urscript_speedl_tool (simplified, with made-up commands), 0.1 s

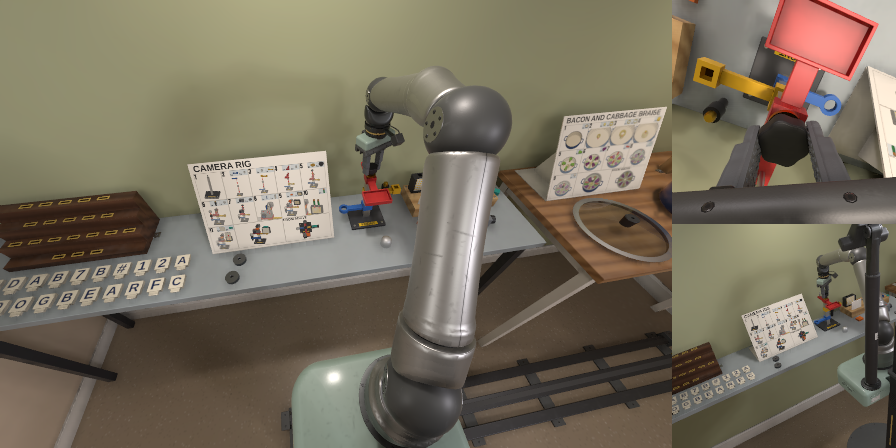R 113 489 645, 0 100 0, -81 0 -59, 38. Base. Camera 720, 0 76 64, 100 0 0

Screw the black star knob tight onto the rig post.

speedl(in_tool([0.000, 0.001, -0.005, -0.01, 0.00, 0.21]), a=5)
rq_move(255)
set_base([0.000, 0.000, 0.00])
